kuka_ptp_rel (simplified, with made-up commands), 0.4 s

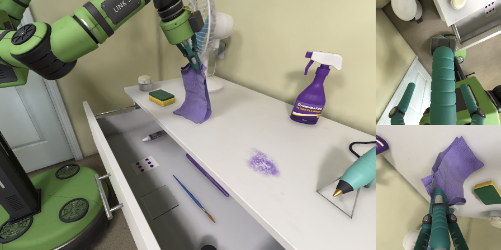R joints 83 64 -47 68 71 -92 90, 579 -515 387, 51 -2 -86, -86 3 -51, 5. L joints 138 -10 -109 34 140 -115 47, 452 -31 561, 0 0 -100, 0 -100 0, 102. Torso joints 597. Camera 240 -963 515, 49 70 -52, 83 -56 3

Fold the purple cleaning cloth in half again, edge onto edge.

R: PTP_REL {A1 -3.33, A2 -1.18, A3 -1.11, A4 1.31, A5 -3.62, A6 1.68, A7 9.29}
R: GRIP(0.2)
L: PTP_REL {A1 -0.05, A2 -0.25, A3 -0.02, A4 -0.38, A5 -0.03, A6 -0.14, A7 -0.08}
